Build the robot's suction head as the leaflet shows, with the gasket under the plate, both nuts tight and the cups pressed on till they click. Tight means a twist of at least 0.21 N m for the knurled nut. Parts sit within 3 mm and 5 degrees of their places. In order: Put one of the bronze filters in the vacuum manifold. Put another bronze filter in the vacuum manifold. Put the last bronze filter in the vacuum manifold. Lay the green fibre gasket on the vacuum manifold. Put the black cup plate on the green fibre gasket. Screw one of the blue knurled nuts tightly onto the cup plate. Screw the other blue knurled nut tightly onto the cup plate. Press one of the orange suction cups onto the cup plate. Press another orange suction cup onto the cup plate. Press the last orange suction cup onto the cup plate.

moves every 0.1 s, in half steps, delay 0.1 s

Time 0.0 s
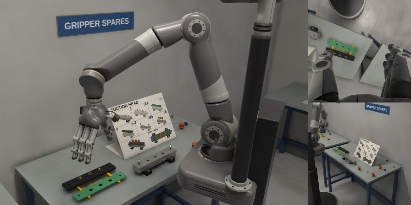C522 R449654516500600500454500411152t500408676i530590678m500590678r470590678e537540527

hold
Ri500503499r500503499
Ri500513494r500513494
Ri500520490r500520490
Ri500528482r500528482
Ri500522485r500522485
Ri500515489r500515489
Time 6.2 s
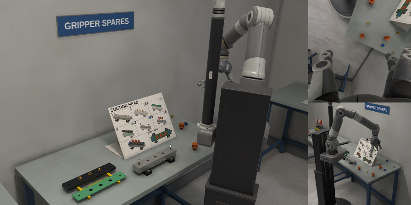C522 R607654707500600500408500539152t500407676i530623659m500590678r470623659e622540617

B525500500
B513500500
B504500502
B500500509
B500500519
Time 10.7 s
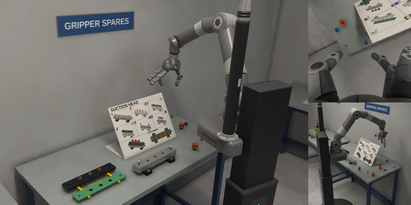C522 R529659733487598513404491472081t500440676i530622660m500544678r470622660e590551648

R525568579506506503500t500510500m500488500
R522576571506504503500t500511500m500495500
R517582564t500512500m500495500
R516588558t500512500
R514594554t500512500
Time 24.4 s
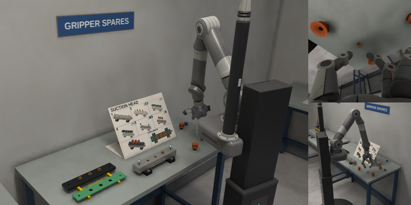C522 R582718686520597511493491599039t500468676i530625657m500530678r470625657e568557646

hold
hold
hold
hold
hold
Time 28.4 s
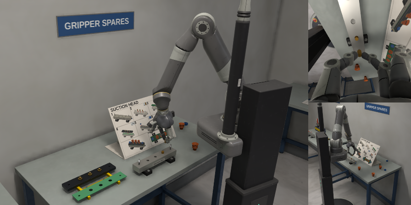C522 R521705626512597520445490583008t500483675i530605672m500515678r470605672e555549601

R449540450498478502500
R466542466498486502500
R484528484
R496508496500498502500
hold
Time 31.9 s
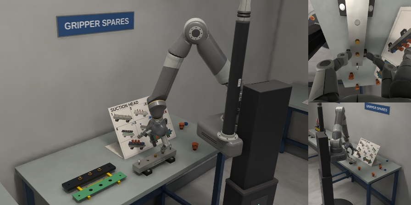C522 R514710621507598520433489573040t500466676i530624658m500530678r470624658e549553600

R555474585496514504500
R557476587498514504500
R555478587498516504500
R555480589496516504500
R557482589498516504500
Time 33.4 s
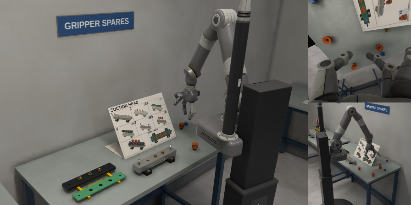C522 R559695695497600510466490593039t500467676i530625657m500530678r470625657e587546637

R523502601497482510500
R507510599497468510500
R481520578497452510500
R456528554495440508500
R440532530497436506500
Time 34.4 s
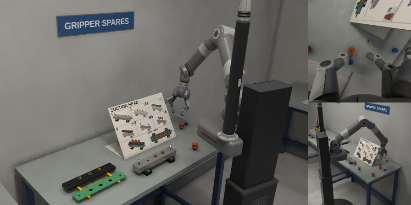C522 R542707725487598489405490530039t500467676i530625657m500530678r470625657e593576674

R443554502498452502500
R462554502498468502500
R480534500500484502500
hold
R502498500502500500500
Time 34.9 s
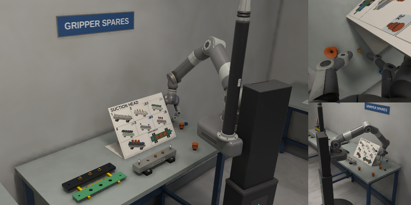C522 R530719726491598482401490497039t500467676i530625657m500530678r470625657e587588681

R502498500
hold
hold
hold
R498524500500502500500t500505500m500495500
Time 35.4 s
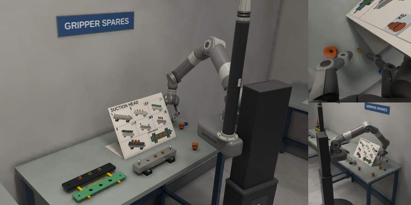C522 R531719726491598482401490496039t500467676i530625657m500530678r470625657e587588681

R496548502
R496554502t500505500m500495500
R498542500t500505500m500495500
R500522498t500505500m500495500
Rt500505500m500495500
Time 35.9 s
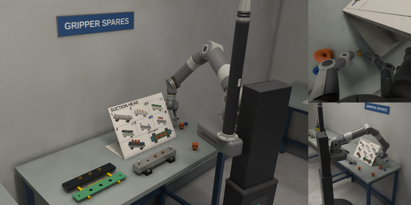C522 R530729726491598482401490497029t500472676i530625657m500524678r470625657e585595684

Rt500505500m500495500
Rt500505500m500495500
Rt500505500m500495500
Rt500505500m500495500
Rt500505500m500496500
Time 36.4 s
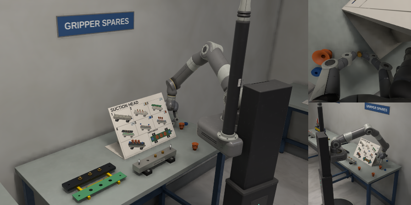C522 R530730726491598483401490497013t500480676i530625657m500516678r470625657e585595684

Rt500500501m500499500
R502496502t500503499i500498502m500493497r500498502
R508476517498492500500t500506497i500494505m500488495r500494505
R521454532498484500500t500509496i500493506m500485493r500493506
R544446537500482500500i500492506m500486494r500492506
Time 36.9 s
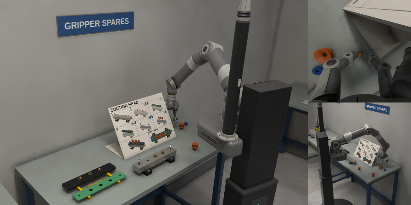C522 R531728727491598482401490495009t500482676i530623658m500514678r470623658e585595684

R569446534500484500500t500509496i500492506m500485494r500492506
R582446521500488500500i500492506r500492506
R588448508500492500500i500492505r500492505
R589450500498494500500i500492505r500492505
R589450492498496500500i500492505r500492505e559456476
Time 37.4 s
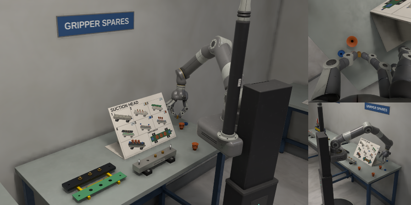C522 R552712734493598481402490481008t500482675i530609668m500514678r470609668e600583680

R581450477498492500500t500509497i500492505r500492505e556450468
R571450458498484498500i500492505r500492505
R540460430500476498500i500492504r500492504
R508472410500470500500
R483482402498466500500
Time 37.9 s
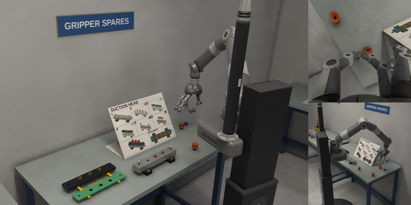C522 R569700725495598481405490469008t500482675i530599675m500514678r470599675e610570671

R469490402498466498500i500497501r500497501
R456496403498466498500
R452500404498466500500
R450502408498468500500
R448504410498470500500
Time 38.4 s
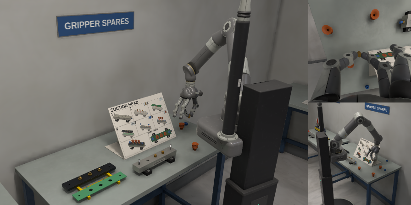C522 R561697698502598481421490440008t500482675i530594676m500514678r470594676e606559660

R445504411498470500500
R443506411498470500500
R443506413500470500500
R441508413500470500500
R441508413498470500500
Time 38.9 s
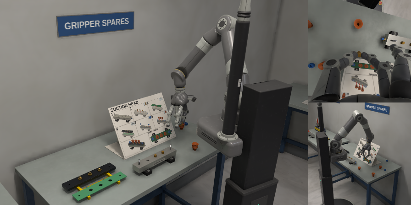C522 R545699673508598482442490419008t500482675i530594676m500514678r470594676e595555655

R441508415498470500500
R441510415500470500500
R441510413500470502500
R441510413500472502500
R443512415500470500500
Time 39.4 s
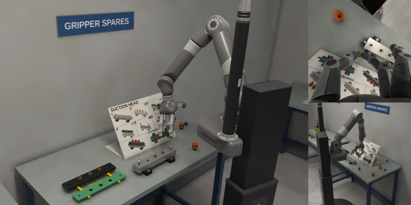C522 R529702649514598485467490406008t500482675i530594676m500514678r470594676e581557652

R441512415498470500500
R441512415498472502500
R443514415500472502500
R443516415500470502500
R441520415500470500500
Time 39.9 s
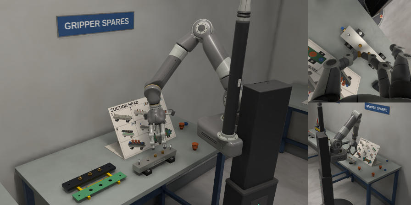C522 R513705625517598489495490401008t500482675i530594676m500514678r470594676e562562648

R444524419500472500500
R457532435500478502500e439540485
R471536455500484502500e453538493
R484524478e472524495
R495508493e492506497
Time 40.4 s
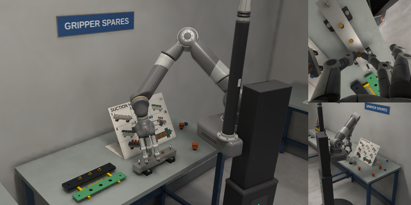C522 R499714605520598494519490402008t500482675i530594676m500514678r470594676e543573642

Re502498500
hold
hold
R500500500498498500500
Rm500486495
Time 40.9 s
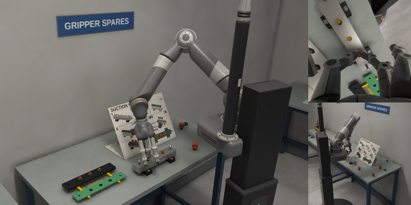C522 R499714605519598494519490402008t500482675i530594676m500514678r470594676e543573642

R502500502500500500500
hold
R500498500
R500500500
R498510500
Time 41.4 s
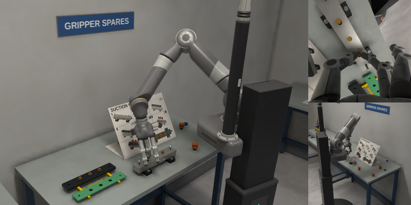C522 R499714605519598493520490403008t500482676i530594676m500514678r470594676e543573643

R496520502
R498522502
R500516500
R500508500
hold
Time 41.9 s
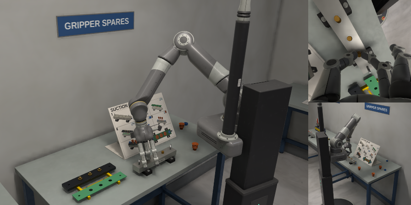C522 R498719605520598493520489403008t500482676i530594676m500514678r470594676e541577643

hold
Rt500507497m500489496
R500500500500498500500t500502499m500496499
R500500500500496500500t500499500m500501500
Rt500498500m500502500
Rt500496500m500503499
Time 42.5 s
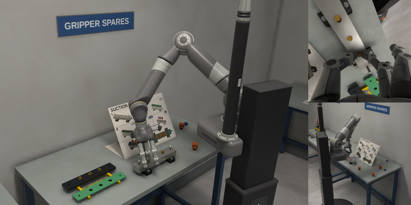C522 R498719605520598494521490403010t500482676i530594676m500515679r470594676e540577643

Rt500495500m500504499
Rt500489500i500514493m500510499r500514493
Rt500488500i500520489m500508500r500520489
Rt500488500i500522486r500522486
R500496500t500491501i500516489r500516489
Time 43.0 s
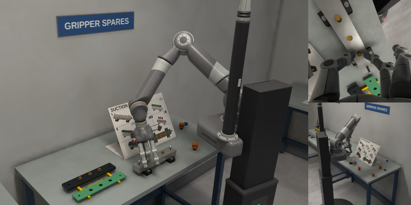C522 R498719605520598494522490403026t500474675i530605671m500524678r470605671e540577643

R500474500t500500501i500512491r500512491
R502450500t500504500i500508494r500508494
R502442500t500505500
R500450500
R500470498
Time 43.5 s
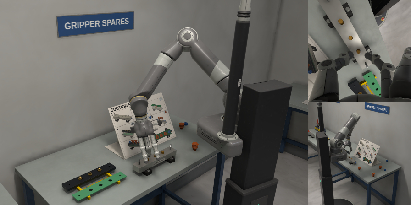C522 R498708605519598494522490403031t500471676i530624657m500525678r470624657e547569642

hold
hold
Ri500500499r500500499
hold
Rt500491503i500496503m500510503r500496503
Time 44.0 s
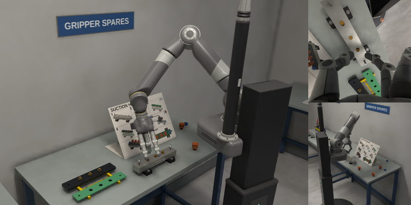C522 R498706605520598494521490403030t500472676i530623659m500525678r470623659e547569642

Rt500470507i500488509m500525505r500488509
Rt500449504i500479513m500549504r500479513
Rt500445498i500482511m500551499r500482511
Rt500459494i500489505m500537496r500489505
Rt500478494i500498500m500522495r500498500
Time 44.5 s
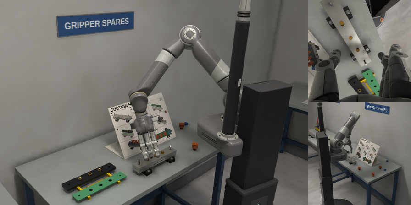C522 R498706605520598494521490403129t500423681i530595678m500575682r470595678e547569642

Rt500489496i500503497r500503497
Rt500495498m500506498
R496496498500498500500t500501499i500496498m500498499r500496498
R478484481500492502500t500511500i500489498m500489500r500489498
R456474463502486504500m500489500
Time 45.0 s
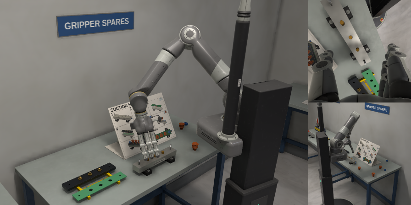C522 R496705603519598494524489404150t500412677i530584681m500585679r470584681e546569641

R436482445501482506500t500510499m500490499
R423498433501478508500t500508499i500492499m500490499r500492499
R421510433501478508500t500507499i500490499m500490499r500490499
R421514433499478510500t500506500i500489500m500488500r500489500
R423516433499478510500t500507500i500489500m500488500r500489500
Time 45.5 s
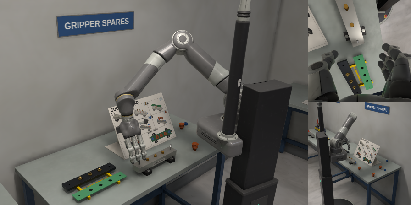C522 R476704586513599498544492410120t500425676i530569678m500568678r470569678e533576630

R423518433499478510500t500507500i500488500m500487500r500488500
R421520431499476510500t500508500i500489500m500488500r500489500
R421522431497476510500t500508500i500489500m500488501r500489500
R423526433497478510500t500509499i500488500m500488500r500488500
R426532440497480510500t500510500i500488500m500489500r500488500
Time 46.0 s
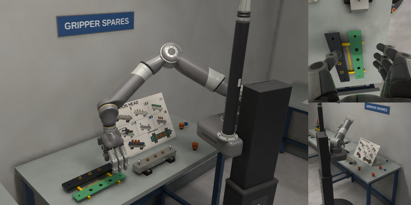C522 R454710567507600498563495422092t500435676i530553678m500550678r470553678e520591616

R441540451499484508500t500510500i500490500m500495500r500490500
R461544470499488506500t500511500i500495500m500496500r500495500
R481530486t500510500i500497500r500497500
Rt500511500i500498500r500498500
Rt500502500i500497500m500497500r500497500
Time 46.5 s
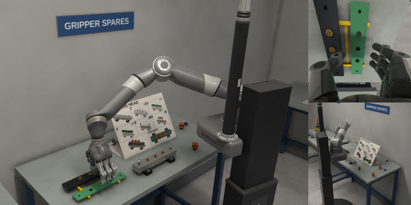C522 R444718559504600498570496429072t500448676i530544678m500543678r470544678e514601608

Rt500511499i500492499m500493499r500492499
R500500502500500502500t500501500i500499500m500499500r500499500
Rt500513498i500495499m500496499r500495499
Rt500501500i500504500m500504500r500504500
hold
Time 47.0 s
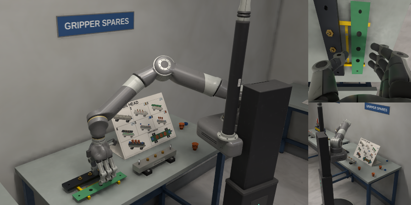C522 R444718560502600498570497428058t500457675i530539678m500539678r470539678e514601609

hold
R500518500498500500500
R500536498
R500542500t500499500
R500536500e494526503
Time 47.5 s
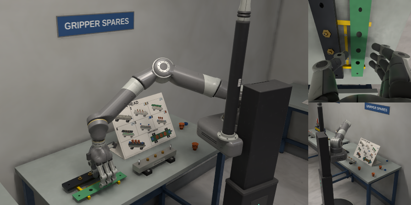C522 R444723559503600497570496428063t500456676i530542678m500542678r470542678e513603609

R502532500
R502530500
R500518500
hold
hold
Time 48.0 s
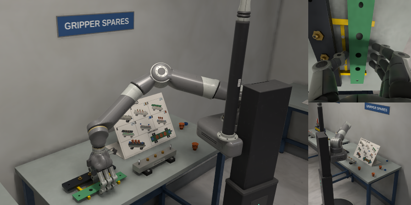C522 R444731559503600497570496428063t500456676i530542678m500542678r470542678e512609609

hold
Rt500504500i500496500m500496500r500496500
Rt500505500i500490500m500490500r500490500
Ri500495500m500496500r500495500
Rt500505500i500495500m500495500r500495500
Rt500505500i500496500m500496500r500496500
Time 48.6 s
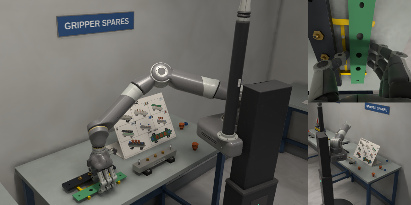C522 R444731559503600497570496428053t500460676i530536678m500536678r470536678e512609609

Rt500501500i500500501m500501500r500500501
Rt500505499i500498500m500498500r500498500
Rt500511497i500495498m500496499r500495498
Rt500515497i500492498m500493499r500492498
hold
Rt500515497i500492499m500492499r500492499
hold
Ri500491498
R502494500
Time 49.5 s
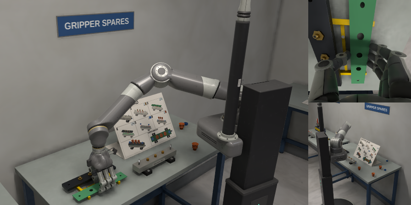C522 R444731559503600497570496428049t500463676i530535678m500535678r470535678e512609609

R504468502
R506436505
R522420519
R539418530
R550424542
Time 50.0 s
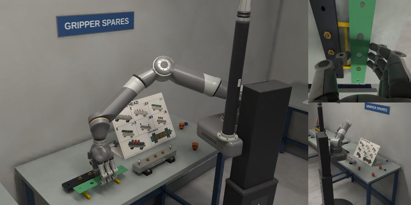C522 R447719561502600497570497429049t500463676i530535678m500535678r470535678e515599612

R557434547
R565446551e551436552
R570458558e552442554
R574472562e555448550
R576484563
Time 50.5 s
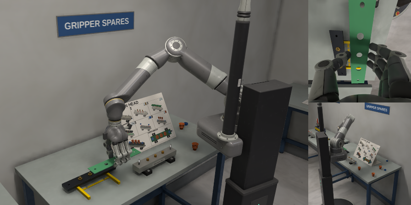C522 R463702575501600497570497429049t500463676i530535678m500535678r470535678e529579625

R577494565
R577500565
R577506565
R577510565
R576514563
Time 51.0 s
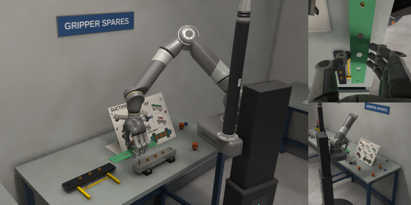C522 R484701592502600497570497429049t500463676i530534678m500535678r470535678e545567637

R576516563
R574520562
R572526560
R557534547500502498500
R539538532
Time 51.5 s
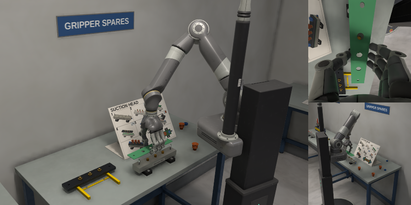C522 R506707611502600497570497428049t500463676i530534678m500535678r470535678e559562645

R518524516
R506508503
hold
hold
hold
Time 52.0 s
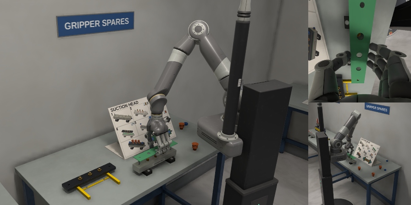C522 R510711614503600497569496428049t500463676i530535678m500535678r470535678e558563646

hold
R500498500
hold
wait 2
R498504504
R495508506498498500500
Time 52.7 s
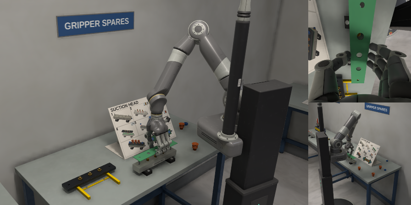C522 R510712614503600497569496428049t500463676i530534678m500535678r470535678e558563646

R496512504
R498514502
R500516500
R500520500
R500524502
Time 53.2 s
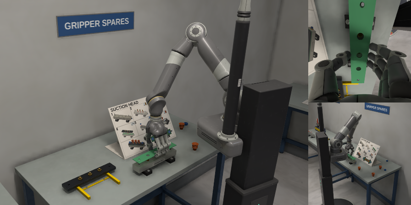C522 R509716615503600497570495429049t500463676i530534678m500535678r470535678e556566648

R502524500
R502522500
R500520500
R500512500
hold
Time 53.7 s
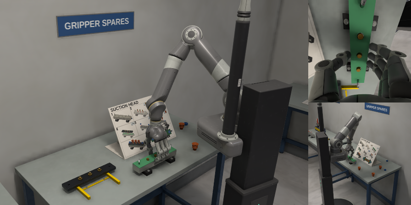C522 R509722615503600496570495429049t500463676i530534678m500534678r470534678e551570648

hold
hold
Rt500507499i500496500m500496499r500496499
R500504500t500499500i500499500m500499500r500499500
Rt500499500i500502500m500502500r500502500
Rt500498500i500503500m500503500r500503500
